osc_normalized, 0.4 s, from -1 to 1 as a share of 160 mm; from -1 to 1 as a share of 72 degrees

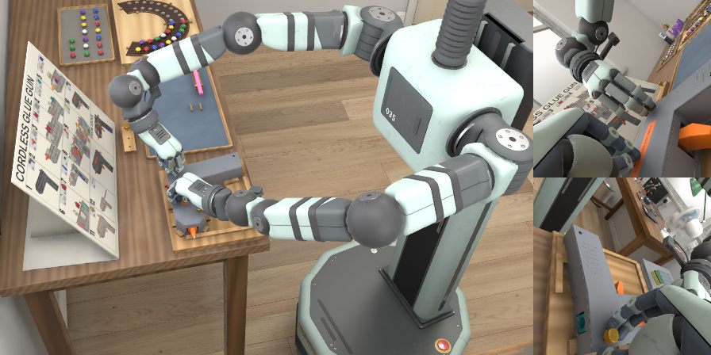R 562 -220 68, 1 -1 -100, -50 87 -1, 16, tips 12 21 104, 20 50 106, 5 50 105, -8 34 55. L 567 -131 62, 25 -45 -86, -40 76 -51, 0, tips 11 -40 102, 18 -41 105, 3 -42 105, -11 -42 102. Base. Camera 834 740 1096, -32 -60 -73, -90 43 4

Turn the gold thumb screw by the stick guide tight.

[-0.005, 0.024, -0.004, 0.008, 0.003, -0.539, 0.79, 0.004, 0.038, -0.006, -0.004, -0.017, -0.004, 0.000, -0.010, -0.005, 0.000, 0.000, 0.000, 0.000, -0.002, 0.000, 0.000, 0.000, 0.000, 0.99, 0.000, 0.000, 0.000, 0.000, 0.000, 0.000, 0.000, 0.000, 0.000, 0.000, 0.000, 0.000, 0.000, 0.000, 0.000]
